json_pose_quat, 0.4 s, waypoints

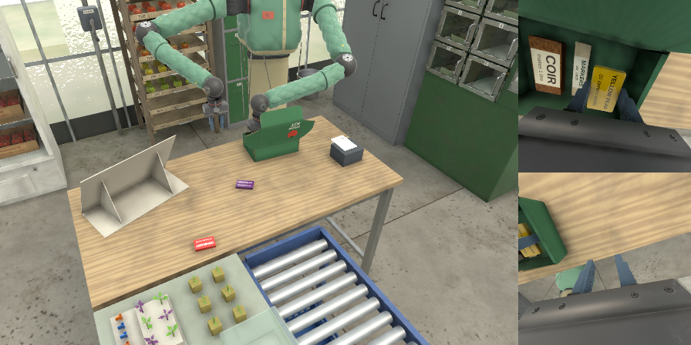R 771 -378 161, 0 0 -100, 27 -96 0, 37. L 776 -171 68, 0 0 -100, 27 -96 0, 49. Base. Camera 2336 -359 1135, -77 9 -63, 12 99 0
{"right": {"position": [0.771, -0.378, 0.161], "rotation": [0.000, 0.991, 0.134, -0.002], "gripper": 0.037}, "left": {"position": [0.776, -0.171, 0.068], "rotation": [0.002, -0.991, -0.136, 0.002], "gripper": 0.049}, "base": [0.000, 0.000, 0.000]}

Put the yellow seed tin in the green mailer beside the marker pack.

{"right": {"position": [0.771, -0.377, 0.161]}, "left": {"position": [0.775, -0.171, 0.022], "rotation": [0.001, -0.991, -0.136, 0.001], "gripper": 0.044}}
